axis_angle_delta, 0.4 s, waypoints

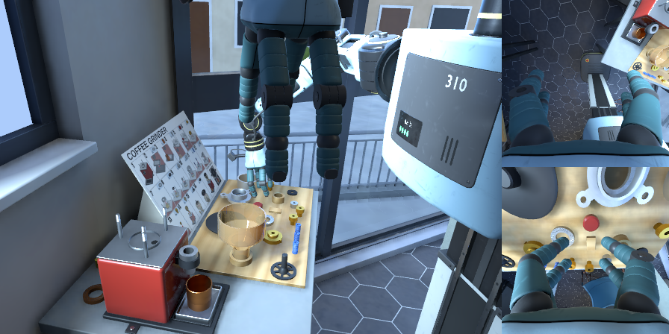R 242 -523 86, -19 9 -98, -40 -92 -1, 44, tips 19 -30 131, 19 30 131, -19 30 131, -19 -30 131. L 382 151 507, 0 0 -100, 0 -100 0, 112, tips 19 66 131, 19 -66 131, -19 -66 131, -19 66 131. Base. Camera 460 435 605, -17 -89 -42, -98 17 3

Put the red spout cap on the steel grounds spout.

right position: -0.6 -0.9 -6.3; rotation: -0.97 -0.19 0.15 0.5; gripper: 4.4; thumb: 0.0 0.0 0.0; index: 0.0 0.0 0.0; middle: 0.0 0.0 0.0; ring: 0.0 0.0 0.1
left position: 0.0 0.0 0.0
base: 0.0 0.0 0.0
